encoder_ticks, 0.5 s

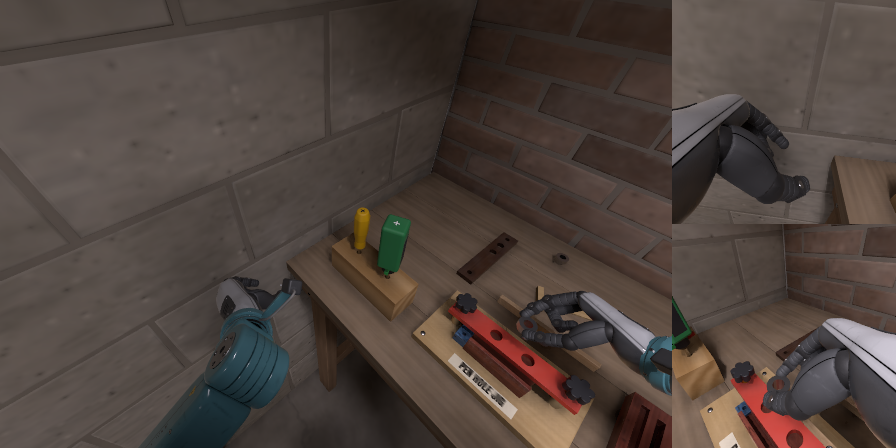R joints -31 35 28 134 62 -51 39, 352 -306 995, 24 67 -71, 94 -34 0, 10, tips 15 29 124, 15 66 125, 7 44 66. L joints 6 12 -42 127 -40 -92 113, 430 127 973, 64 -30 -71, -43 -90 0, 25, tips 15 -19 124, 15 -75 125, 6 -43 74. Torso joints 381. Base. Head 0 45. Camera 126 0 1440, 71 0 -70, 0 -100 0
1694,2445,2366,3571,2757,1465,2487,10,15,29,124,15,66,125,7,44,66,2118,2180,1569,3498,1598,998,3335,25,15,-19,124,15,-75,125,6,-43,74,381,0,0,2048,2049,2557

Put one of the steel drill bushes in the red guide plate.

1738,2410,2265,3528,2673,1500,2479,0,15,35,123,16,60,124,6,44,67,2118,2180,1569,3498,1599,998,3336,25,15,-19,124,15,-75,126,6,-43,74,381,0,0,2048,2049,2557
